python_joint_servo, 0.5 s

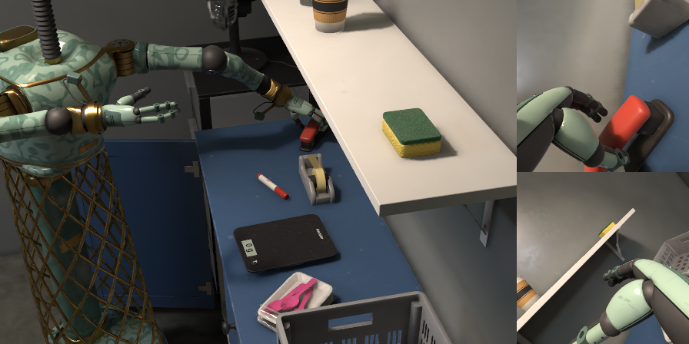R joints 125 55 67 118 0 18 21, 462 -37 1248, 20 98 6, 98 -20 1, 81, tips 13 -10 103, 18 89 104, 3 90 105. L joints 89 38 -43 63 -36 43 35, 375 596 859, 10 45 -89, -95 -21 -22, 53, tips 13 -7 105, 18 -72 106, 4 -72 105. Torso joints 713. Camera 1436 -871 1907, -55 63 -55, 77 63 -4
right.servo_j([2.175, 0.956, 1.177, 2.057, 0.000, 0.321, 0.375])
right.gripper.move(0.081)
right.move_thumb(0.013, -0.010, 0.103)
right.move_index(0.018, 0.089, 0.104)
right.move_middle(0.003, 0.090, 0.105)
left.servo_j([1.561, 0.658, -0.747, 1.107, -0.620, 0.753, 0.612])
left.gripper.move(0.053)
left.move_thumb(0.013, -0.007, 0.105)
left.move_index(0.018, -0.072, 0.106)
left.move_middle(0.004, -0.072, 0.105)
torso.move(0.713)

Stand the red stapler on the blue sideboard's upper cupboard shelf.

right.servo_j([2.170, 0.960, 1.180, 2.057, -0.004, 0.319, 0.376])
left.servo_j([1.460, 0.690, -0.691, 1.003, -0.574, 0.721, 0.601])
left.move_thumb(0.013, -0.006, 0.105)
